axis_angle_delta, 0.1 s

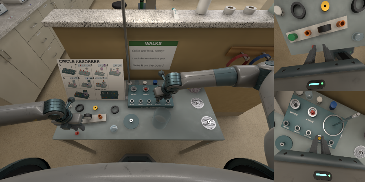R 525 -145 95, 25 7 -97, 26 -96 -1, 13. L 337 341 58, 0 0 -100, 0 -100 0, 30. Base. Head 0 55. Camera 127 1 750, 57 0 -82, 0 -100 0

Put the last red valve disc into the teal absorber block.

right position: 0.0 0.0 0.0; rotation: -0.34 -0.89 -0.31 0.2; gripper: 1.2
left position: -1.2 3.4 -1.6; rotation: 0.88 -0.47 -0.08 0.2
base: 0.0 0.0 0.0
